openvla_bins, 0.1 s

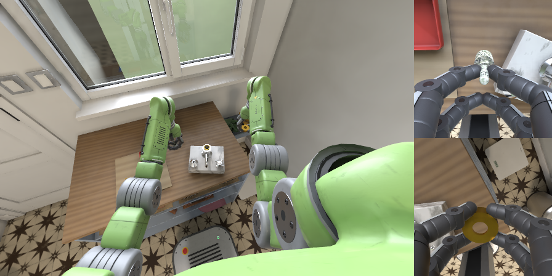R 208 -54 807, 0 59 81, 99 9 -7, 9, tips 21 -14 143, 18 12 144, -18 14 145, -18 -20 145. L -164 36 763, 1 59 81, 95 -26 19, 3, tips 18 11 146, 18 -9 146, -18 -5 145, -18 5 145. Base. Camera 807, 0 -59 -81

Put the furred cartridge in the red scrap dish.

128 128 128 128 128 128 0 128 128 128 128 128 128 128 128 128 128 128 128 110 131 130 128 128 128 0 128 128 128 128 128 128 128 128 128 128 128 128 128 128 128
